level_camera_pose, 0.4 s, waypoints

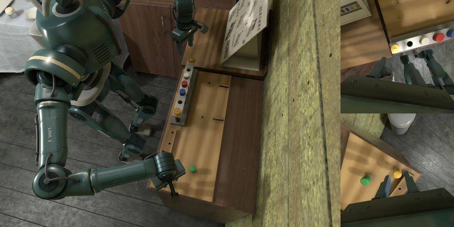R -60 849 186, 0 100 0, -86 0 -51, 38. L 17 739 743, 1 100 -1, -67 0 -74, 60. Base. Camera 917, -6 87 49, 100 7 0
R485712297500600500414500449038 L504685436501600499433500426060 B500500500

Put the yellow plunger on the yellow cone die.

L504684457500600500453500411060
